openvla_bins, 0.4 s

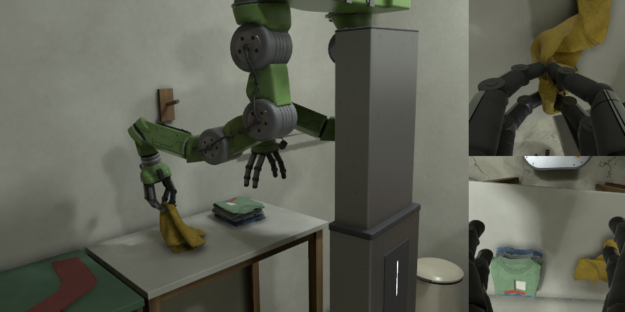R 104 76 1448, 4 98 19, -70 17 -70, 126, tips 18 -74 147, 18 74 147, -18 74 147, -18 -74 147. L -229 161 1412, 20 93 31, 79 -34 52, 0, tips 19 6 147, 18 -9 148, -18 -7 148, -18 8 148. Base. Camera 579, -4 -98 -20

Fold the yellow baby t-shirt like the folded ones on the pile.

128 128 128 128 128 128 255 128 128 128 128 128 128 128 128 128 128 128 128 100 144 110 141 132 108 0 128 128 128 128 128 128 128 128 128 128 128 128 128 128 128
